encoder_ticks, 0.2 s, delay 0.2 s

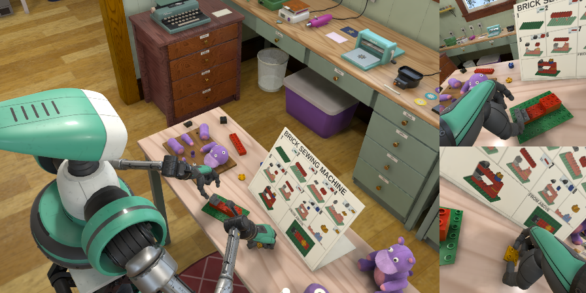R joints 22 43 -46 107 10 -70 65, 453 -203 -2, 0 0 -100, 97 -25 1, 16, tips 17 24 106, 17 66 108, 6 43 74, -10 40 66, -22 39 60. L joints 15 30 -45 123 -1 -76 80, 412 44 87, 16 -36 -92, -95 -32 -4, 33, tips 15 -14 124, 15 -79 125, 7 -44 74, -10 -40 66, -21 -39 59. Torso joints 307. Base. Camera -124 -786 1254, 41 59 -69, 82 -58 -1
2296,2541,1521,3261,2159,1250,2792,16,17,24,106,17,66,108,6,43,74,-10,40,66,-22,39,60,2224,2391,1533,3449,2038,1180,2964,33,15,-14,124,15,-79,125,7,-44,74,-10,-40,66,-21,-39,59,307,0,0,2048

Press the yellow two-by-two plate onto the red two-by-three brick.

2296,2542,1522,3262,2161,1249,2790,1,17,29,105,18,61,106,6,43,69,-10,40,61,-20,40,56,2224,2391,1533,3448,2038,1180,2963,33,15,-14,124,15,-79,125,7,-44,74,-10,-40,66,-21,-39,59,307,0,0,2048
